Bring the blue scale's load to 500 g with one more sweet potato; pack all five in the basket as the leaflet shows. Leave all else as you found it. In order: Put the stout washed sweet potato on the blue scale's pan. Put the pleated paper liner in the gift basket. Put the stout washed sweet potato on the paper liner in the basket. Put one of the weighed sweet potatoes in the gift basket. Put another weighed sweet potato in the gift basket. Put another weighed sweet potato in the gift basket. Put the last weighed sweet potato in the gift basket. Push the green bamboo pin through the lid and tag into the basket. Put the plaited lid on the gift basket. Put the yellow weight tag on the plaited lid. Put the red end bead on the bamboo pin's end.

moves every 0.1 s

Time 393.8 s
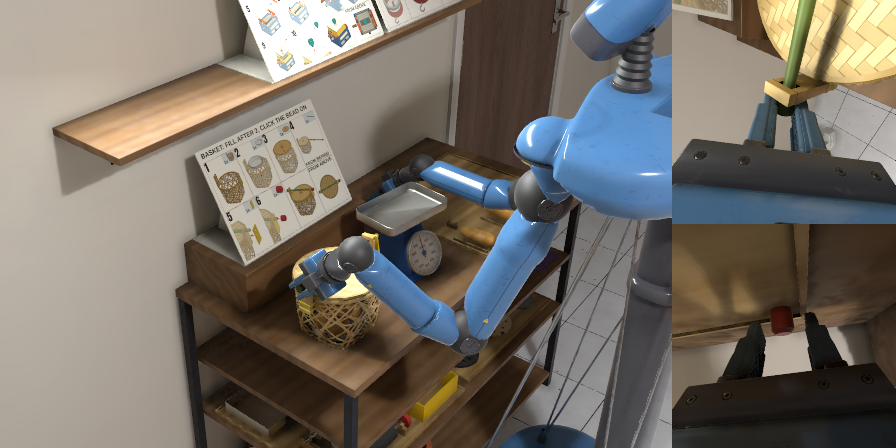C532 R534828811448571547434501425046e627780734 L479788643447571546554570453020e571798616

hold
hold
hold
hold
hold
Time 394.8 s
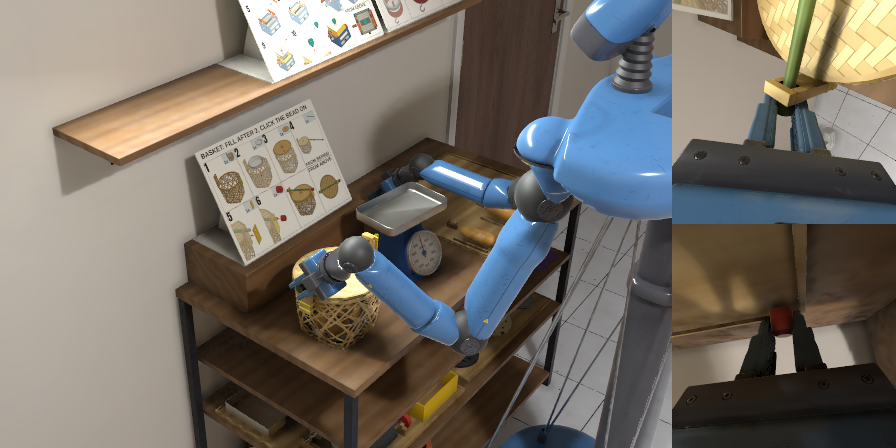C532 R533825811447571547434500425023e627780734 L479788643447571546554570453020e571798616

R506454485488498503500
R509449475479497505500
R508449465474499507500
R505453457472502507500
R502458450472507507500
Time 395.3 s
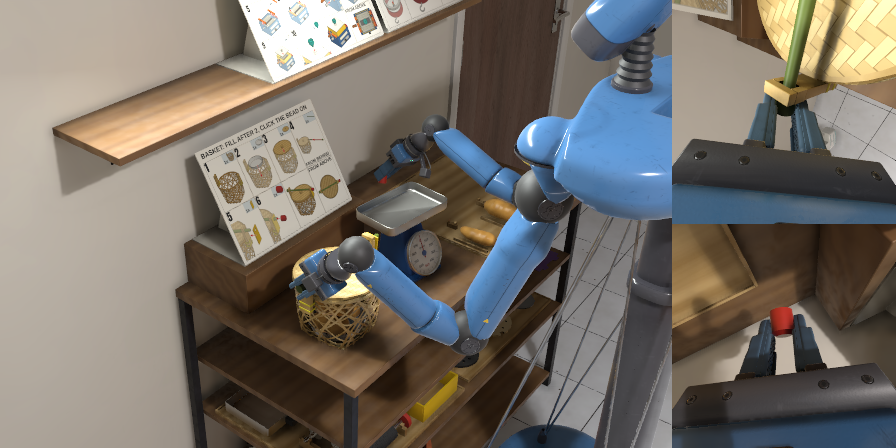C532 R537799795438576519436465432023e630781735 L479788643447571546554570453020e571798616

R499462447474510506500
R497466444474512505500
R496470442474514504500
R497476439474514502500
R498480438473514500500
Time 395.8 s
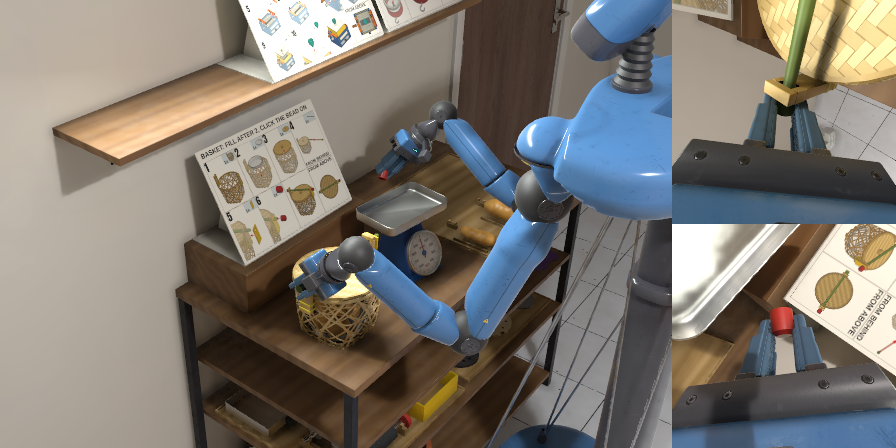C532 R535782768432574500430436468023e628784728 L479788643447571546554570453020e571798616

R500485437473514498500
R501488435473514497500
R501491435473514497500
R501494435473513496500
R501498435472513495500
